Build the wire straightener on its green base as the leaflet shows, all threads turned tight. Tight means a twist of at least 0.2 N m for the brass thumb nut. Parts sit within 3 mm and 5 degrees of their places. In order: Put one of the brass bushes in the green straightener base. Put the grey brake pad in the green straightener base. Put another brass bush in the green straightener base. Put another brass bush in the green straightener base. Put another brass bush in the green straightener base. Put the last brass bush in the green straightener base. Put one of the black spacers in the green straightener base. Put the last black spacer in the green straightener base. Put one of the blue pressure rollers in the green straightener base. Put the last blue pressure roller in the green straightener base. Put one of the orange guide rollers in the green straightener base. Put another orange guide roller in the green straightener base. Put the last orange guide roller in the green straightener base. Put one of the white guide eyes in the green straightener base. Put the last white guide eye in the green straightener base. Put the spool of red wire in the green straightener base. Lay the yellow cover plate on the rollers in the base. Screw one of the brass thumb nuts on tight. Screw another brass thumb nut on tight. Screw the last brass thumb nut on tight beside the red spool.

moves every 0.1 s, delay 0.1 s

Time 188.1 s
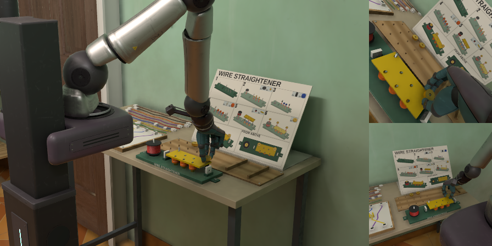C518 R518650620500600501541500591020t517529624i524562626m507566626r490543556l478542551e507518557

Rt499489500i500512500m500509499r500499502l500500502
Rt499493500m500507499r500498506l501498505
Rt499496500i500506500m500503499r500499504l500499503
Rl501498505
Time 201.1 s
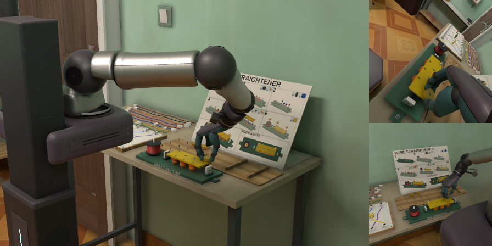C518 R518650619499600500422499563016t511532623i525562625m507566626r490543556l478542551e518560529

R500499501500519499500
R500499501500524499500
R500499501500519499500
Rt514527489i497491497
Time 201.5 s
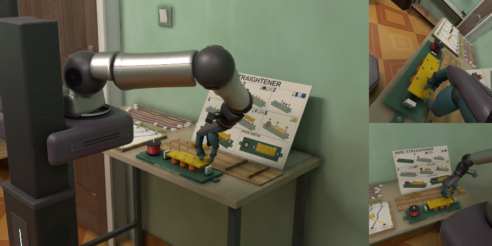C518 R518650619499600500434500575016t512532624i525562625m506565625r490543556l478542551e517558526

hold
hold
hold
R500500501501514500500
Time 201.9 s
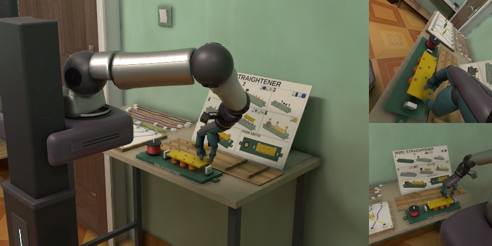C518 R518650619499600500438500578017t513532624i525562625m506565625r490543556l478542551e516557525

R500500501501524500500
R498500500500524500500t514528488i497488496m499484492
hold
hold
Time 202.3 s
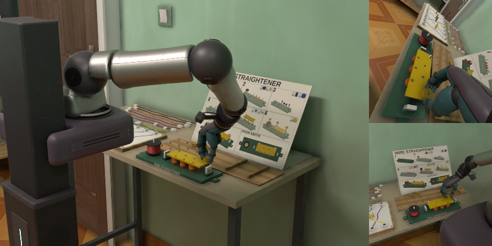C518 R519650619499600500455500589017t514531624i524564625m506563625r490543556l478542551e515553523

hold
R500499499t505526489i498490497m499484493
R500499499t501525490
hold
Rt500525490
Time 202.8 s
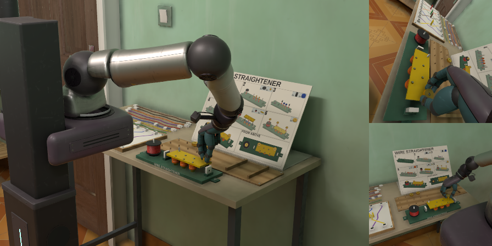C518 R518650619499600500458500591016t522532624i523563625m505564625r490543556l478542551e515553523

Rt500513496i499495499m500492497
Rt501500500i500499500m500499500
Rt501498500i500502500m500502500
Rt501496500i500504500m500504500
Rt498491500i500509500m500508500r500499502l500499501
Rt495491500i500509500m500508500r500497503l501497503
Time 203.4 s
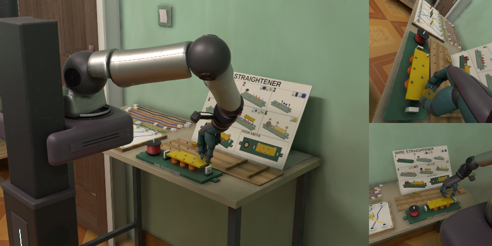C518 R519650619500600500458500591026t523527624i523568625m506569625r490543556l478542551e514552523

Rt494494500i500505500m501504500r500499505l500499504
Rt495498500r500499504l501499503
R499497500i501499500l501500506
R499493500t498500500r500500502
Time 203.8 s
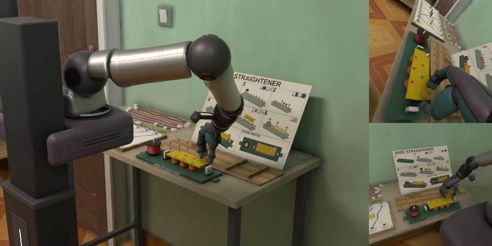C518 R519650619500600500458500591036t516521624i523573625m506573625r490541561l479539556e514552523

R499489503500491500500r500500502
R499487509500476500500r500500502l500500501
R499488516500459500500r500500502
R499491522500445500500r500500502
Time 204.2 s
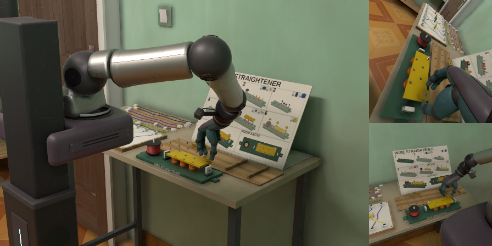C518 R519647621500600500441500581036t515521624i524573625m506573625r490541564l479539559e516555526

R499494525500436500500
R498496527500432500500r500500501
R498497527500430500500
R498498527500429501500
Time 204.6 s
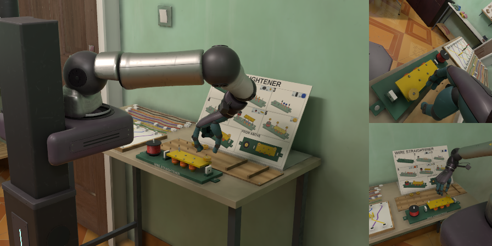C518 R519645630501600500402500522036t515521624i524573625m506573625r490541565l479539559e523562548

R498499527499429500500
R498500527499429500500
R499500527499429500500
R499500527499429500500
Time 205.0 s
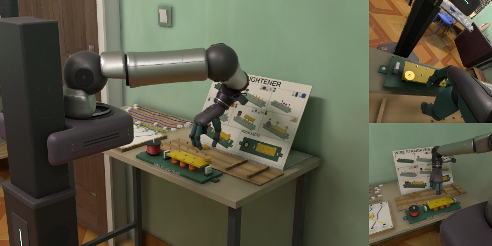C518 R518645638500600501415500447036t515521624i524573625m506573625r490541565l479539559e522564575

R499500527499430499500e480487567
R499500527499430499500e478482559
R500501526499429499500
R500502526499429499500
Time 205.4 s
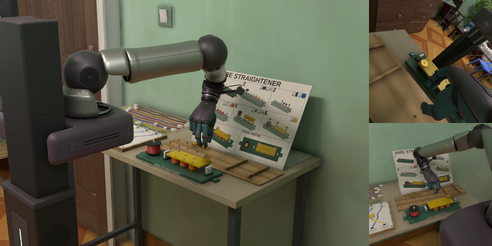C518 R518646647500600500476500403036t515521624i524573625m506573625r490541565l479539559e516560594

R500502526500429499500
R500502527500429500500
R499502527500429500500
R499502526500429500500
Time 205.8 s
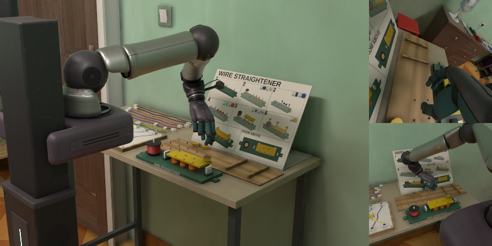C518 R518647656500600500551500414036t515521624i524573625m506573625r490541565l479539559e511553601

R499503526500429499500
R499503526500429499500e502482487
R499504526500429499500
R499505526500429500500
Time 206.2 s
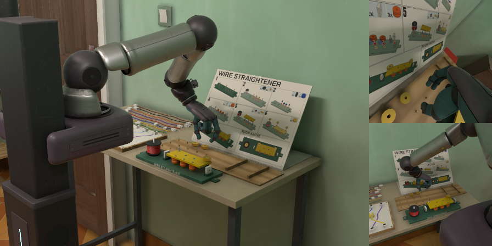C518 R518649665500600500599500484036t515521624i524573625m506573625r490541565l479539559e511547598

R499506524500433500500
R498507520500440500500e510494473
R498507515501454500500
R499504508501472500500
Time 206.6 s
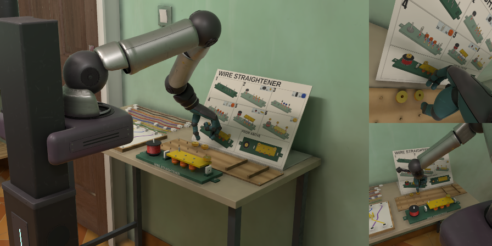C518 R518651672500600499589500545036t515521624i524573625m506573625r490541565l479539559e514544591

hold
hold
hold
hold
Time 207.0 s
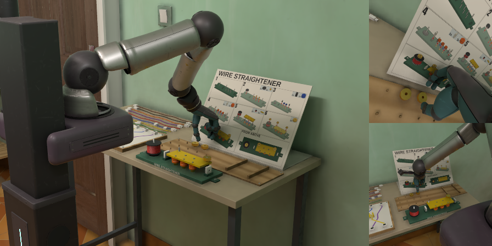C518 R518651673500600500586500551036t515521624i524573625m506573625r490541565l479539559e515544589

hold
hold
hold
R500499499
hold
R501499499
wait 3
R499506498
R499512498
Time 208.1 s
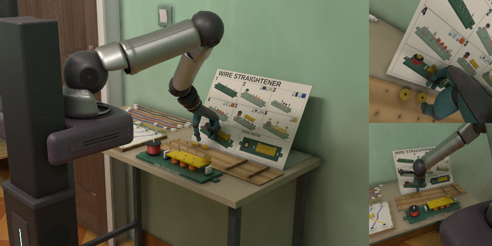C518 R518651673500600500586500551036t515521624i524573625m506573625r490541565l479539559e515545589

R499517497
R499518498
R499516498
R499513499
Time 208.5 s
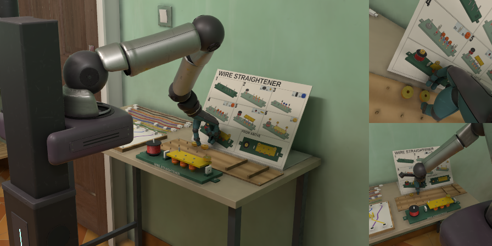C518 R518657672500600500586500551036t515521624i524573625m506573625r490541565l479539559e515548591

R499508499
hold
hold
hold
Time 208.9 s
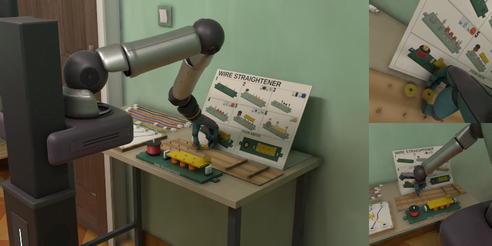C518 R518659672500600500586500551036t515521624i524573625m506573625r490541565l479539559e515550591

hold
Rt500504500i500495500m500496500
hold
Ri500495500m500496500
Rt500503500i500495500m500496500
Rt500503500i500495500m500496500
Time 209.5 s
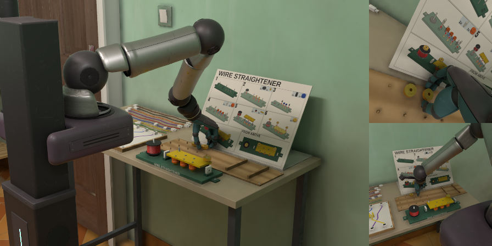C518 R518659672500600500586500551027t515525624i524567625m506568625r490541565l479539559e515550591

Ri500494500m500496500
Rt499503500i500494500m500496500
Rt500499500i499499499m500496500
Rt500499500i499501499m500495500
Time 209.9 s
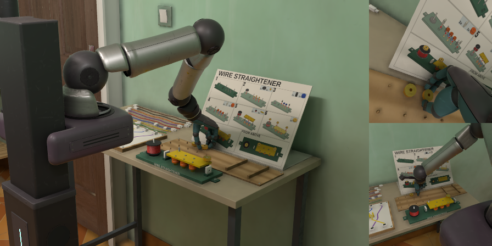C518 R518659672500600500586500551021t515526624i524562626m506564625r490541565l479539559e515550591

Rt501504499i499496499m500499499
Rt501510498i499493499m500499499r500500499l500500499
Rt500510498i500494499r500500497l501500497
R500497499t500510498m500498499
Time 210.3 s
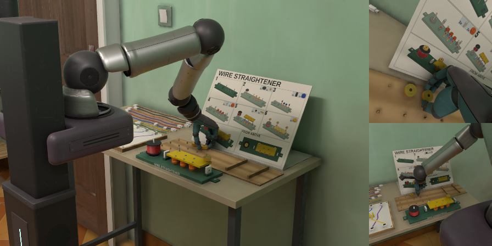C518 R518659672500600500586500551020t515526624i524561626m507563625r490541565l478539559e515550591

R500492499i499494498m500497499r500500497
R498487497500490500500t502509498r500500497l501500498e502490488
R494483493500473500500l500500498e504481474
R491482488500455500500t502510498r500500497l500500498e504474464
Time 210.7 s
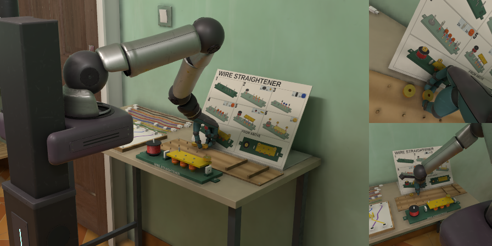C518 R518657672500600500583500555019t515527624i524561625m507563625r490541561l479539555e516547588

R489483484500441500500i499493498l500500498e499465464
R486486481500434500500t501512497m499496498r500501497l500501498e488454482
R485488481501431500500t502513497i498492498m499495498l500501498e474447509
R486488481501430501500e467451529
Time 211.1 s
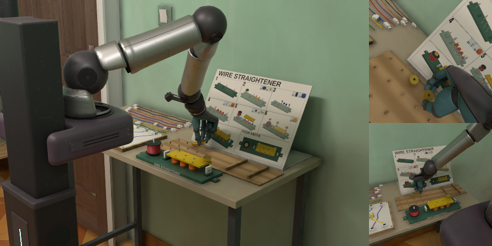C518 R514652667501600499536501593019t515528624i524561625m506562625r490541558l479540553e513534581

R487487483502430501500r499501499l500501499e469466535
R487487480500429501500e477483534
R485490477499428501500e486498529
R486491476498428500500t501512497r500501499l500501499
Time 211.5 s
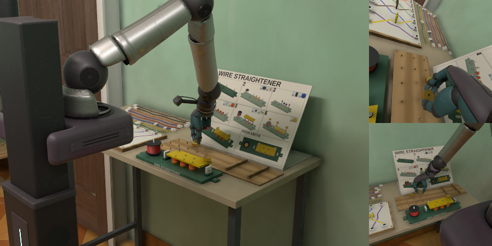C518 R510649663501600501461499592018t516528624i524561626m506562625r490542557l478541552e505526591

R486493477498427500500
R487494478498427500500
R487494479498428500500
R487494480499428500500
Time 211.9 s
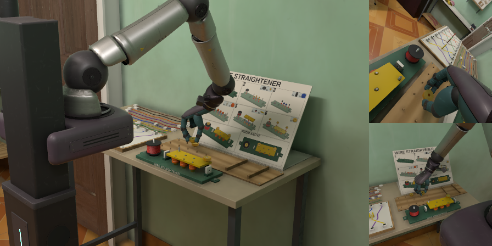C518 R505647656501600501407500537018t515528624i524561626m506562625r490543556l478542551e504530599

R487494481499428500500e484511534
R486494481499428500500
R486495482498428500500
R486495482498427500500e479497524
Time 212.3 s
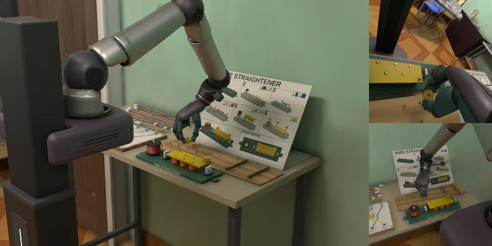C518 R501645650500600501408501461018t515528624i524561626m506562625r490543556l478542551e498532608

R486496481498427500500t500512497i499491497m501496499e492499510
R487498483499431500500e503502498
R488500485499438500500e513508490
R491502489500451500500e518513486
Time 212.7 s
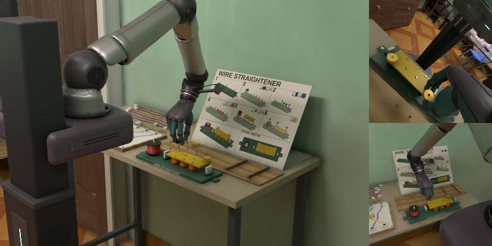C518 R497644644500600500462500408018t514528624i524560626m507563625r490543556l478542551e497531609

R494501494500469500500e515512489
hold
hold
hold
